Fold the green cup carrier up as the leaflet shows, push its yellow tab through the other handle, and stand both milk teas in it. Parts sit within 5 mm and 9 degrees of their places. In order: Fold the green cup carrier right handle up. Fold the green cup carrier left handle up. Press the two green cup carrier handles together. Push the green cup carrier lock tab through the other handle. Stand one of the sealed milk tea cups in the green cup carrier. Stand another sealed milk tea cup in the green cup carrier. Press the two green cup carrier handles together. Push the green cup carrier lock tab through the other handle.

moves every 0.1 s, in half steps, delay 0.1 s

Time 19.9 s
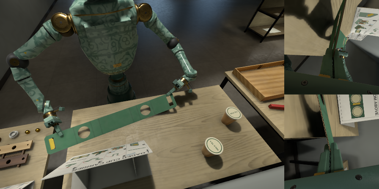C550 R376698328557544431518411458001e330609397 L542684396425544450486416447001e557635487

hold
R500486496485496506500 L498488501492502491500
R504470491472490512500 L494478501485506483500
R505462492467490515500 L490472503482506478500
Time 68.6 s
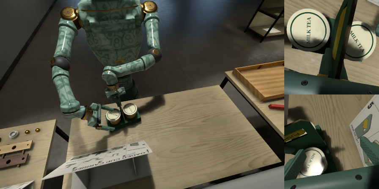C550 R460662338573566515519501402110e387614394 L461674368514594469408500461004e517618421

hold
R521500511498500501500
R538502521
R542502524
R534502517
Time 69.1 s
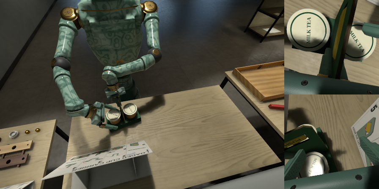C550 R466663341573567514519500402110e388615394 L461674368514594469408500461004e517618421

R525500511e504494500 L500500500
R519500508500502500500e503494498
R516498507e502498499
R517500509e507502500
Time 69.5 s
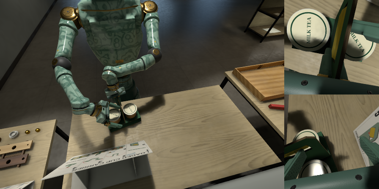C550 R470663342573567513518500402109e389615394 L461674368514594469408500461004e517618421

Re504502500
R509498504500500500500
hold
R504496502
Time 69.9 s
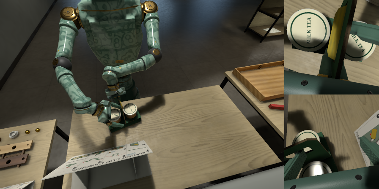C550 R471663343572568514519499402109e389615394 L462674368514594469408500461004e517618421

R501496502
R485494495
R466492486 L497498502500502500540
R444490477500502504500 L497498502500502500540
R436488478497500511500 L498498501500502500540
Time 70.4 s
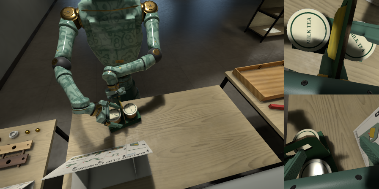C550 R466662341572568514519500402110e387614394 L461674368514594469408500461021e517618421

R427484490496496521500 L500500500500500500519
R422484507494492529500 L501500502
R421490524492488530500
R423492539492486530500 L499496505
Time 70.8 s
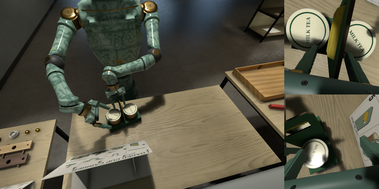C550 R451659340560579513522499402110e376609393 L461674368514594469408500461056e517618421

R425496547492484530500 L490480522
R427494546492482533500 L481462542
R427494546492482533500 L478454553
R431494544492484530500e452468510 L480454556500500500524
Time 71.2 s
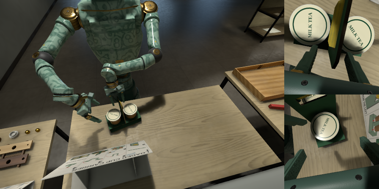C550 R436658348540591513533499406110e363604395 L459669373513594469408500461056e518617421

R455496529497490518500 L486454562
L496452568
R499500503501498502500 L510454575
L518458578
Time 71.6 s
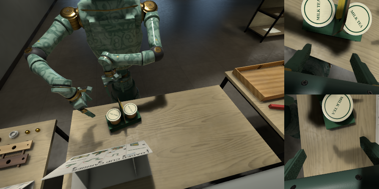C550 R428658353529595512538500408110e359602396 L456660387513594468408500461080e522612419

L516474554
hold
hold
hold
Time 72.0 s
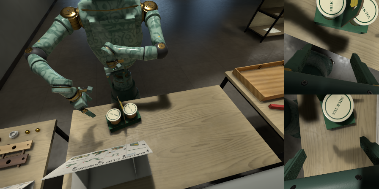C550 R428658353529595512539500408110e359602396 L459656395513594468408500461080e524608418

hold
L501498502
hold
hold
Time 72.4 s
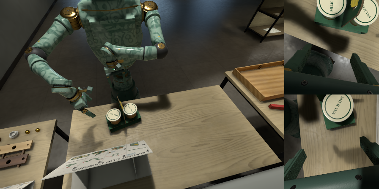C550 R428658353529595512539500408110e359602396 L459656395514594469408500461080e524608418

hold
hold
hold
hold
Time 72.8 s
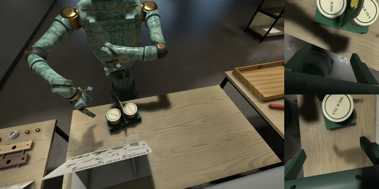C550 R428658353529595512539500408110e359602396 L459656395514594469408500461080e524608418

hold
hold
hold
hold
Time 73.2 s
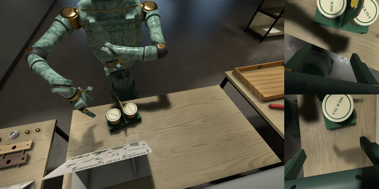C550 R428658353529595512539500408110e359602396 L459656395514594469408500461080e524608418

done
